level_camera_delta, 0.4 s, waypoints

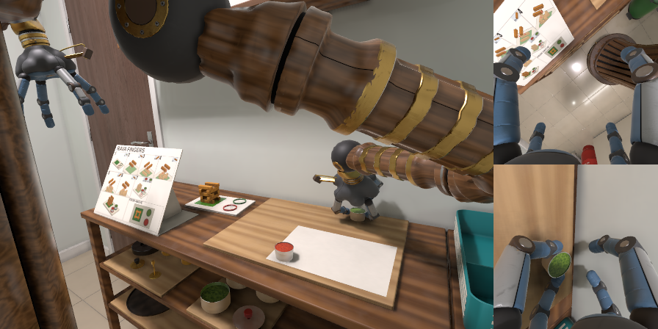R 351 351 828, 37 71 60, 87 -50 6, 69, tips 0 -45 179, 45 0 179, 0 44 179, -46 1 179. L -494 7 738, 18 98 5, 85 -13 -51, 195, tips 0 110 179, 110 0 179, 0 -110 179, -110 0 179. Camera 411, -1 23 97, 100 6 0

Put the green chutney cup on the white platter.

R494487504500500500483t500508497i493500497m500492497r509497497 L500500501
